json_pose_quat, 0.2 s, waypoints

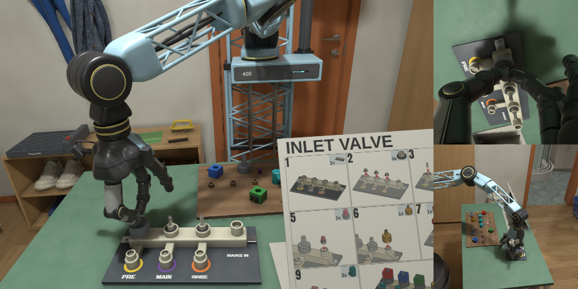R 868 -293 95, -6 2 -100, -98 21 7, 9, tips 0 -18 175, 30 96 176, 0 14 177, -30 96 176. Base. Camera 1335 -63 458, -90 -10 -42, -9 99 -6
{"arm": {"position": [0.868, -0.293, 0.095], "rotation": [0.018, 0.629, -0.776, -0.027], "gripper": 0.009, "thumb": [0.000, -0.018, 0.175], "index": [0.030, 0.096, 0.176], "middle": [0.000, 0.014, 0.177], "ring": [-0.030, 0.096, 0.176]}, "base": [0.000, 0.000, 0.000]}

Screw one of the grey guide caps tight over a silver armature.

{"arm": {"position": [0.868, -0.293, 0.094], "rotation": [0.020, 0.629, -0.776, -0.031], "gripper": 0.011, "thumb": [0.000, -0.019, 0.175], "middle": [0.000, 0.015, 0.177]}}
